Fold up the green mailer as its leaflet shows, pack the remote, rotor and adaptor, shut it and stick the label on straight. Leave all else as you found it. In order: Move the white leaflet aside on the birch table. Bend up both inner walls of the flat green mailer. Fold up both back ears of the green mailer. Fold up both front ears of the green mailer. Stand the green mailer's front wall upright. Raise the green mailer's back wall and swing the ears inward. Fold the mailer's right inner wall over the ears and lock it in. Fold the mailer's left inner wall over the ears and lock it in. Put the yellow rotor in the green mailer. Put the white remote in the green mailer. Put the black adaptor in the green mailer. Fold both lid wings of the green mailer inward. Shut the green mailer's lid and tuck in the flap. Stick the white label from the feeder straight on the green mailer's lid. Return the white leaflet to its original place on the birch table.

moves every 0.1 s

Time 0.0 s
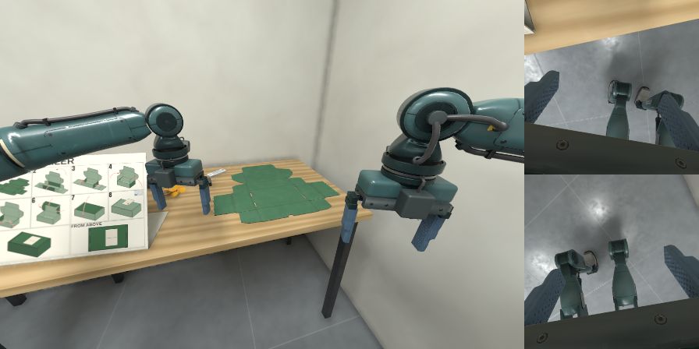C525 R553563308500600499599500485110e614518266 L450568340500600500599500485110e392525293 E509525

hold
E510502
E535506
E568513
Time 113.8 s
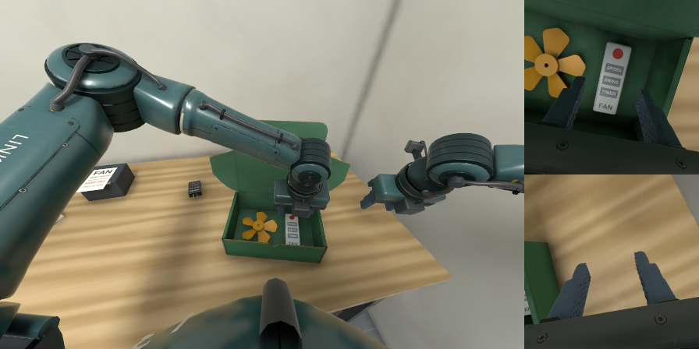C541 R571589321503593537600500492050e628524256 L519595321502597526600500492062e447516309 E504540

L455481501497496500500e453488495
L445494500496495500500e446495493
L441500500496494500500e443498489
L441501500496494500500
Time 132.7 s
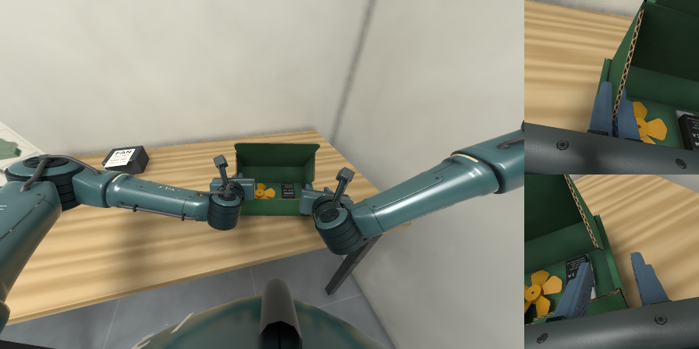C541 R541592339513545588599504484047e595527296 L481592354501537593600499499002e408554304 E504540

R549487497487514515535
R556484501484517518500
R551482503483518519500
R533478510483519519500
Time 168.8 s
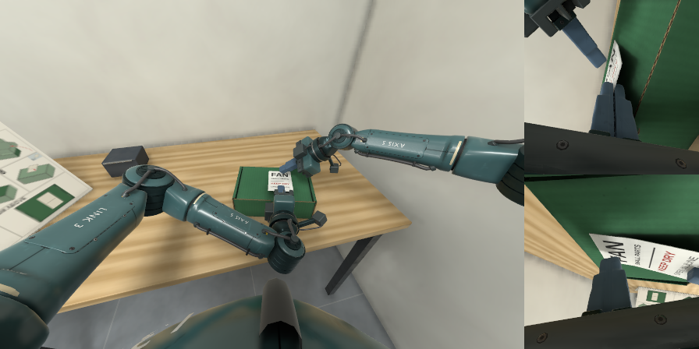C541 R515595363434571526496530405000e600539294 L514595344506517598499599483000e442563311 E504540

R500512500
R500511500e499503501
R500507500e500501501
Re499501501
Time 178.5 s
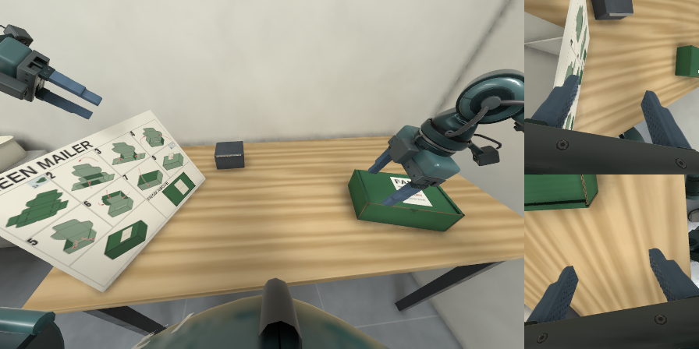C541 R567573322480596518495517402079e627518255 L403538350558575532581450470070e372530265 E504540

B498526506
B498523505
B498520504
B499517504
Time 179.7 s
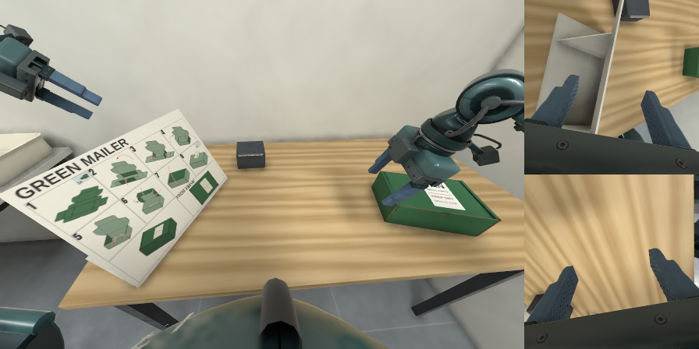C541 R567573322480596518495517402079e627518255 L403538350558575532581450470070e372530265 E504540

hold
L506514497500500500470
L511527494
L514533492
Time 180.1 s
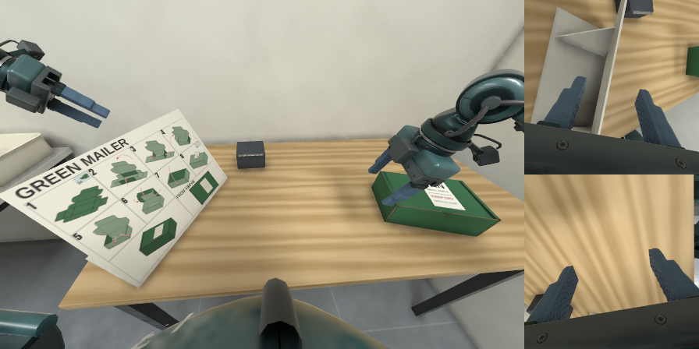C541 R567573322480596518495517402079e627518255 L406545348558575532581450470051e370532262 E504540

L515533492
L514530493
L512526495
L511522496
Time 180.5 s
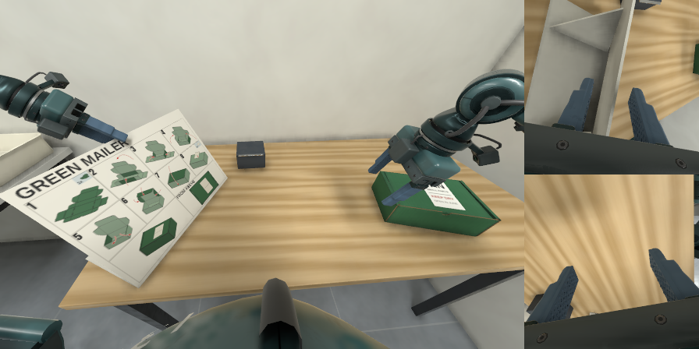C541 R567573322480596518495517402079e627518255 L412558345558575532581450470040e368537257 E504540

L510519496
L506511497
L502504499
hold
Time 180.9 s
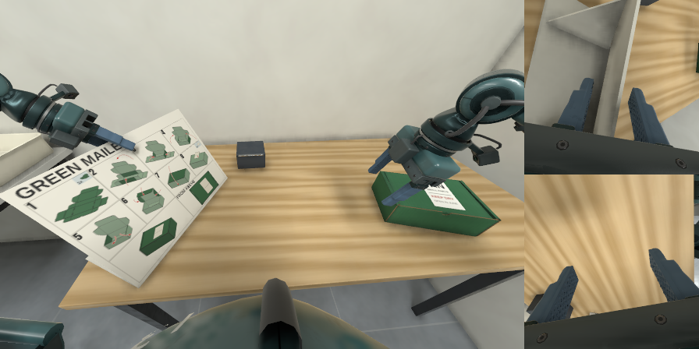C541 R567573322480596518495517402079e627518255 L414562345558575532581450470040e368538255 E504540

L500500500500500500460
hold
hold
hold
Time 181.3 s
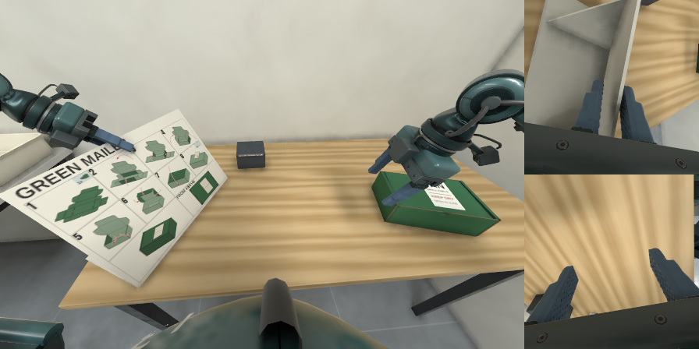C541 R567573322480596518495517402079e627518255 L414562345558575532581450470015e368538255 E504540

hold
hold
hold
hold
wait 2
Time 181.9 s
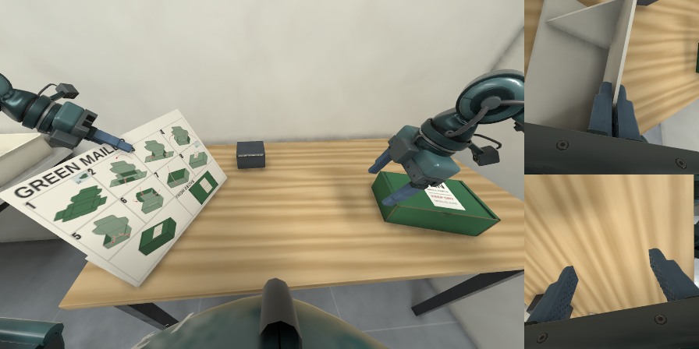C541 R567573322480596518495517402079e627518255 L414562344558575532581450470003e368538255 E504540

L500489500
L500478500500501500500
L503475496500506500500
L504483491500512499500
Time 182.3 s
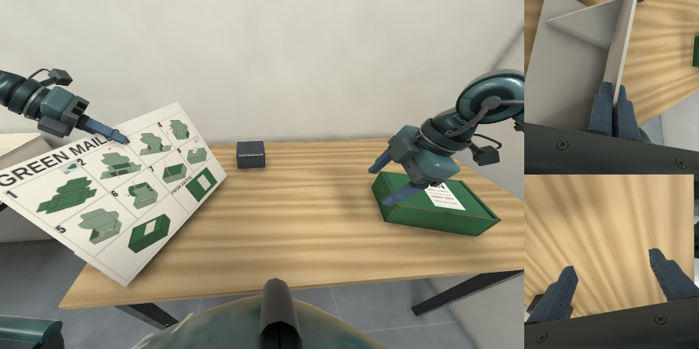C541 R567573322480596518495517402079e627518255 L415554343559576528580450465003e368536257 E504540

L504491489501516499500
L505497488501517499500
L507499488500517499500
L510499489500517500500e504494510
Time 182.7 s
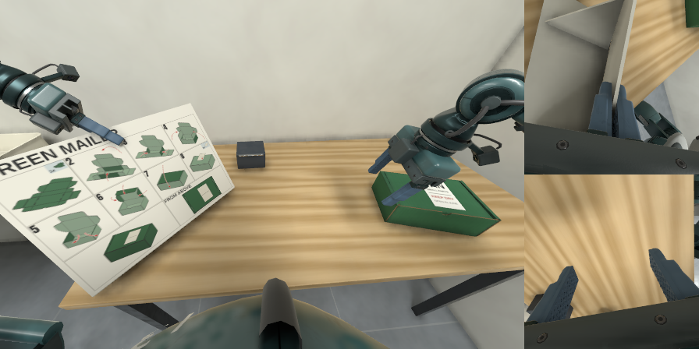C541 R567573322480596518495517402079e627518255 L417553338565575511567450445003e370536261 E504540

L513500491500517500500
L516499492500517499500
L518499493500517499500
L520499494500517500500
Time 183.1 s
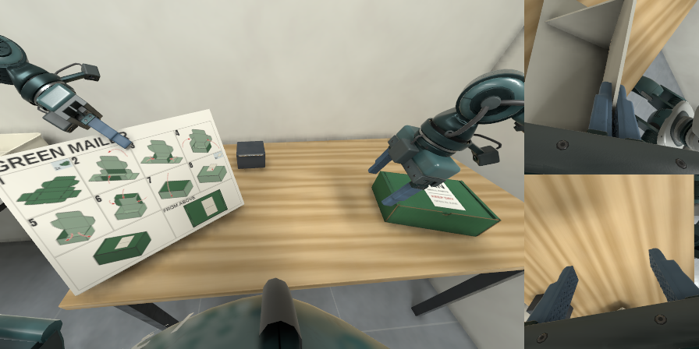C541 R567573322480596518495517402079e627518255 L425553335566575494550450429003e372534267 E504540

L524500495500517500500
L528500496500517499500
L532499497500517499500
L535499498499517500500e518491526
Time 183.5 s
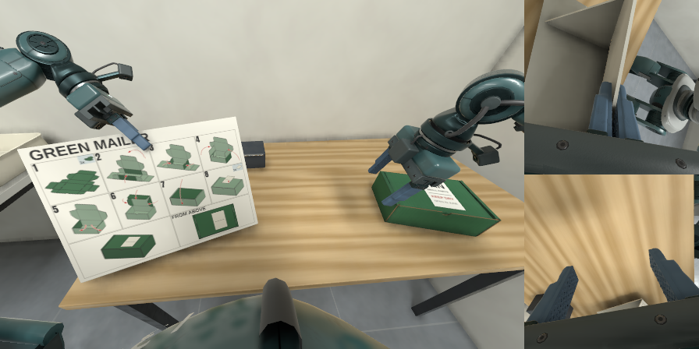C541 R567573322480596518495517402079e627518255 L437553333562575477530450419003e377532276 E504540

L540499498499517500500
L545499499500517500500
L548499499500516500500
L548499498500514499500
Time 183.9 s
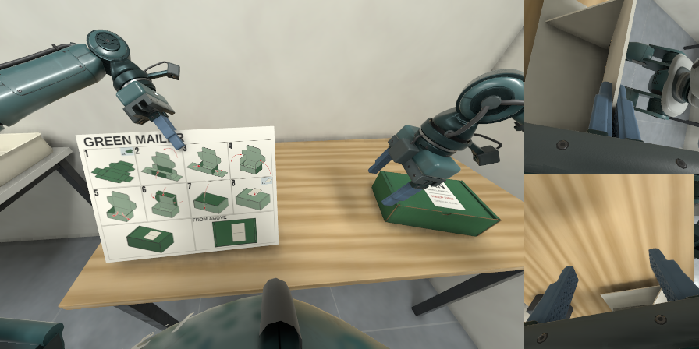C541 R567573322480596518495517402079e627518255 L457553333554575462509450414003e388529290 E504540

L549499496500511499500e529494525
L548501496499508500500e529493522
L541506497499506500500
L530513497500504500500
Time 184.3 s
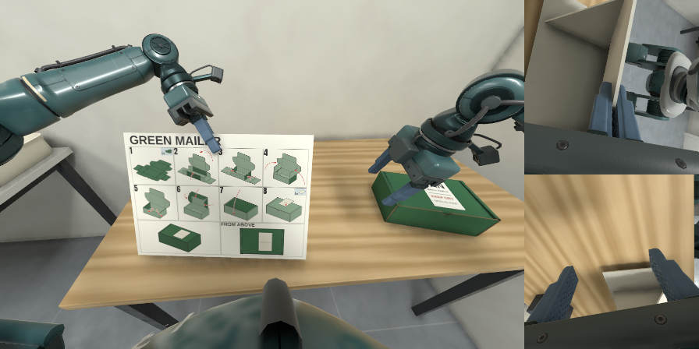C541 R567573322480596518495517402079e627518255 L475555332549575456499450413003e400528299 E504540

L515515498500502500500
L504513500
L500511500
L499509500
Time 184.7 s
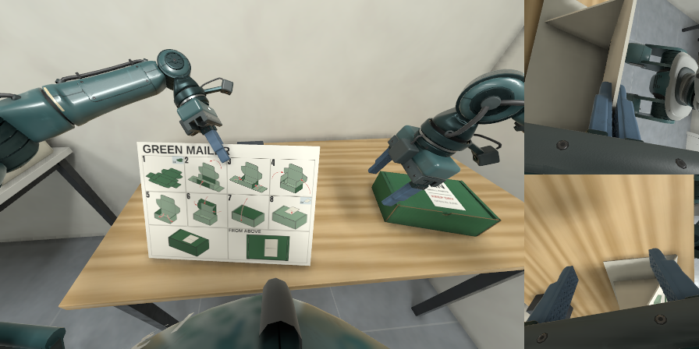C541 R567573322480596518496517402079e627518255 L479561331549575455497451413003e402530301 E504540

L499505500499500500500
hold
L500501500
hold
hold
L500499500
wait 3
L500500500500500500525
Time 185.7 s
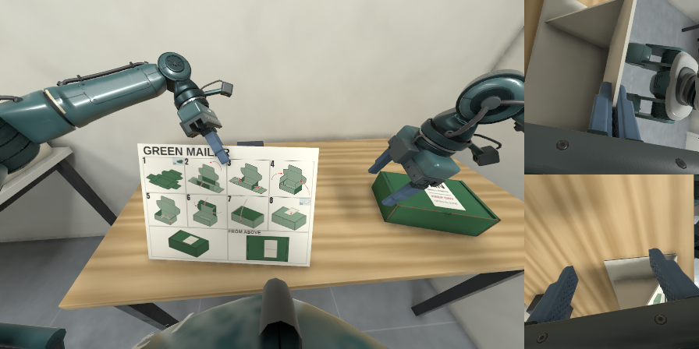C541 R567573322480596518495517402079e627518255 L479562331549575455497450413003e402531301 E504540

hold
hold
hold
hold
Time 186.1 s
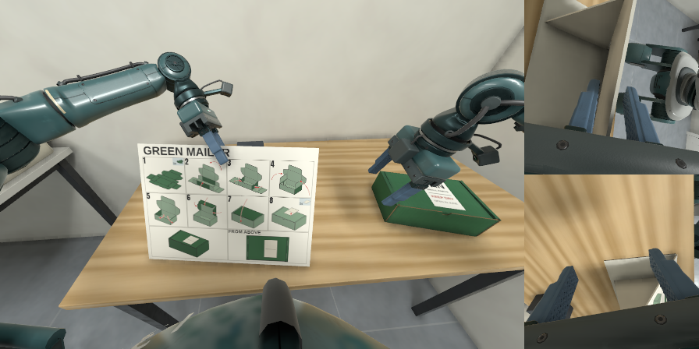C541 R567573322480596518495517402079e627518255 L479562331549575455497450413028e402531301 E504540

hold
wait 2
L500497502
L501488507
L501478512500500500540
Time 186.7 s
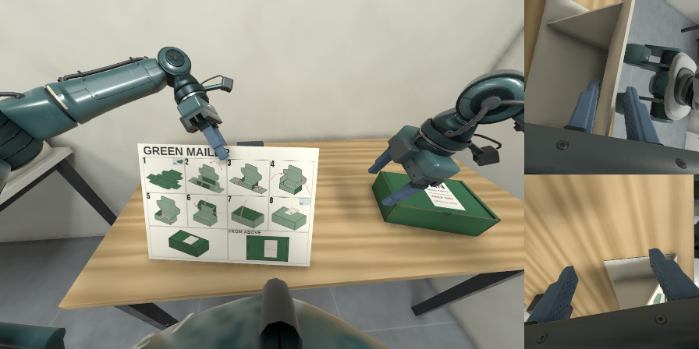C541 R567573322480596518495517402079e627518255 L479558333549575455497450413028e403530302 E504540

L501472515500500500540
L501468518500501500540
L501463521500501500540e527480508
L502462521500500500540e529478506
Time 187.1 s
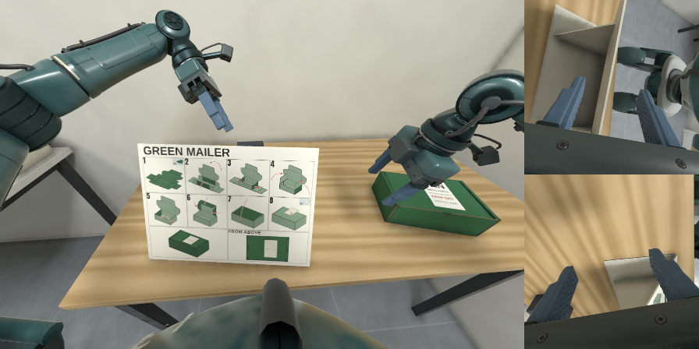C541 R567573322480596518495517402079e627518255 L479543342548575455497450413062e412524305 E504540

L501470517500500500540
L501480512500500500534
L500491506
L500497501
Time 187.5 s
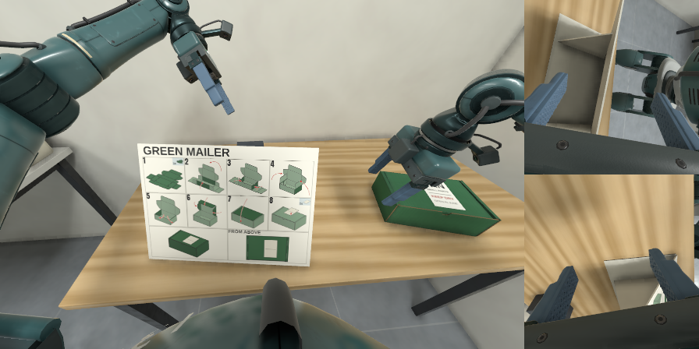C541 R567573322480596518496517402079e627518255 L479536346548575455497450414098e421519307 E504540

hold
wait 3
L500500499
hold
hold
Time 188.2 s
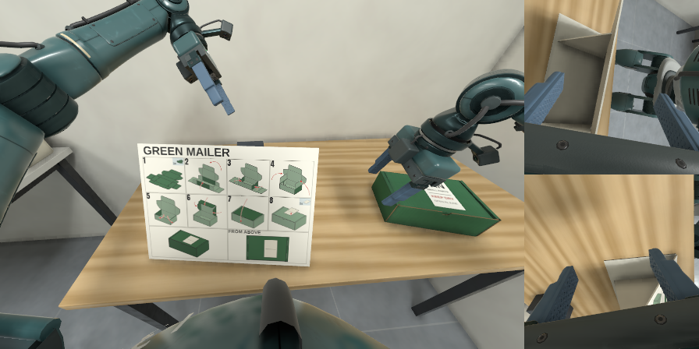C541 R567573322480596518495517402079e627518255 L479536346548575455497450413100e421519307 E504540

hold
hold
hold
hold
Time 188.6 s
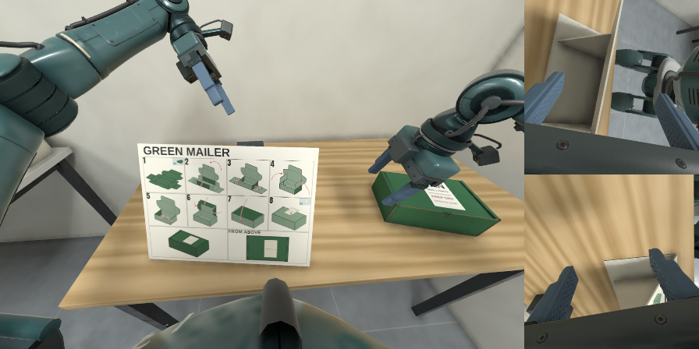C541 R567573322480596518495517402079e627518255 L479536346548575455497450413100e421519307 E504540

hold
hold
hold
hold
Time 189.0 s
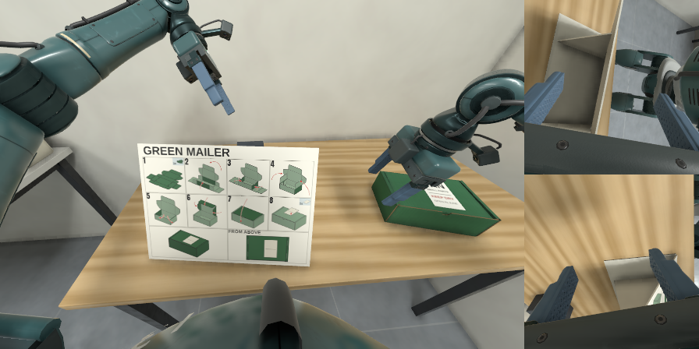C541 R567573322480596518495517402079e627518255 L479536346548575455497450413100e421519307 E504540

done
